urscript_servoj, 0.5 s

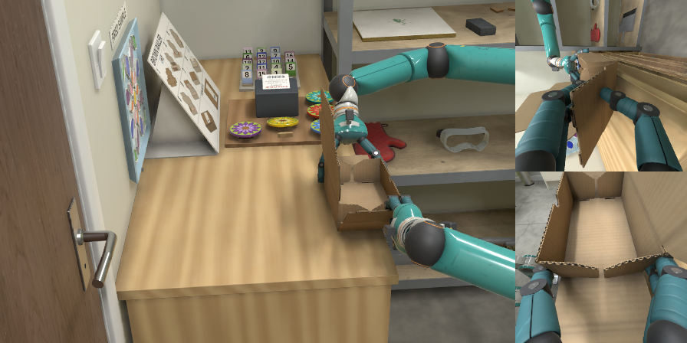R joints 94 68 -59 80 135 -62 19, 606 -117 30, 0 82 -57, 100 0 1, 126, tips 0 -75 145, 12 75 146, -12 73 147. L joints 74 71 -33 90 137 -64 -71, 564 148 74, 2 -92 -39, 3 39 -92, 0, tips 0 7 141, 12 -10 144, -12 -9 143. Torso joints 314. Base. Camera 820 1253 801, 0 -88 -48, -100 2 -4
servoj([1.6440, 1.1794, -1.0233, 1.3937, 2.3563, -1.0837, 0.3290]) # right
rq_move(0) # right
set_thumb([0.000, -0.075, 0.145]) # right
set_index([0.012, 0.075, 0.146]) # right
set_middle([-0.012, 0.073, 0.147]) # right
servoj([1.2964, 1.2461, -0.5777, 1.5631, 2.3956, -1.1233, -1.2440]) # left
rq_move(255) # left
set_thumb([0.000, 0.007, 0.141]) # left
set_index([0.012, -0.010, 0.144]) # left
set_middle([-0.012, -0.009, 0.143]) # left
set_torso([0.314])
set_base([0.000, 0.000, 0.0000])

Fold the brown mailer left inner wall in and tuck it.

servoj([1.6411, 1.1785, -1.0225, 1.3896, 2.3575, -1.0868, 0.3212]) # right
rq_move(19) # right
set_thumb([0.000, -0.048, 0.152]) # right
set_index([0.012, 0.054, 0.152]) # right
set_middle([-0.012, 0.050, 0.152]) # right
servoj([1.3964, 1.2635, -0.6440, 1.5793, 2.2961, -1.1545, -1.1408]) # left
set_thumb([0.000, -0.006, 0.136]) # left
set_index([0.012, 0.002, 0.140]) # left
set_middle([-0.012, 0.001, 0.141]) # left
set_base([0.000, 0.000, 0.0002])
